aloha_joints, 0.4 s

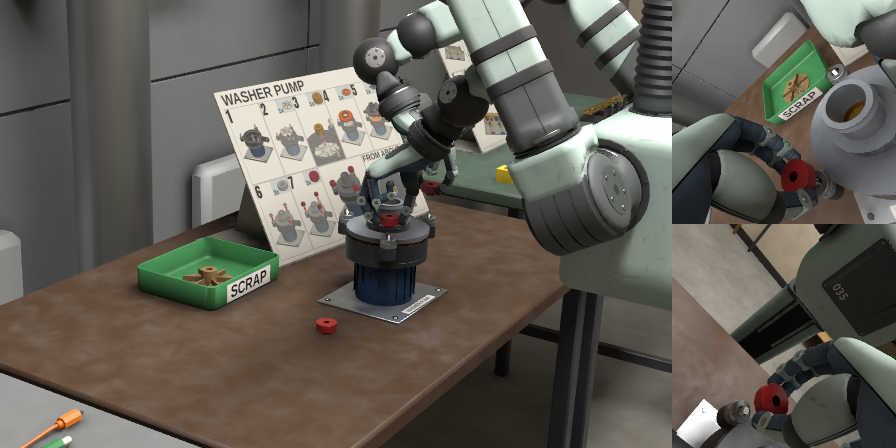R joints 141 0 31 90 -1 -88 -145, 393 -53 173, 0 -1 -100, -100 5 0, 22, tips 13 22 104, 20 56 105, 6 57 105, -8 36 47. L joints 151 5 62 132 65 -10 46, 393 73 154, -1 0 -100, -94 -34 1, 22, tips 13 -21 105, 20 -56 105, 5 -55 106, -9 -37 47. Torso joints 659. Base. Camera -331 1405 643, 49 -81 -32, -85 -53 3
[2.628, 0.095, 1.089, 2.304, 1.142, -0.176, 0.810, 0.28, 0.013, -0.021, 0.105, 0.020, -0.056, 0.105, 0.005, -0.055, 0.106, -0.009, -0.037, 0.047, 2.465, 0.000, 0.544, 1.575, -0.018, -1.528, -2.531, 0.27, 0.013, 0.022, 0.104, 0.020, 0.056, 0.105, 0.006, 0.057, 0.105, -0.008, 0.036, 0.047, 0.659, 0.000, 0.000, 0.000]

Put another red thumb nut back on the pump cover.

[2.629, 0.096, 1.089, 2.305, 1.141, -0.175, 0.810, 0.09, 0.014, -0.031, 0.102, 0.020, -0.051, 0.104, 0.006, -0.051, 0.105, -0.009, -0.037, 0.047, 2.449, -0.079, 0.490, 1.566, -0.075, -1.521, -2.611, 0.09, 0.015, 0.036, 0.100, 0.019, 0.049, 0.104, 0.005, 0.049, 0.102, -0.008, 0.036, 0.047, 0.659, 0.000, 0.000, 0.000]
